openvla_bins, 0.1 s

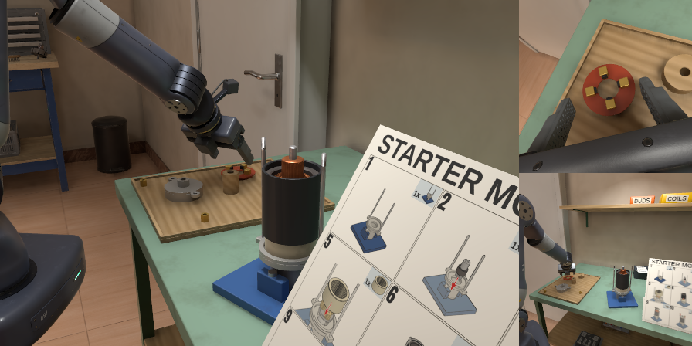R -60 -37 1048, 33 49 81, 87 17 -45, 76. Camera 394, -1 -94 -35

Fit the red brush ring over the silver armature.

128 128 128 128 128 128 177
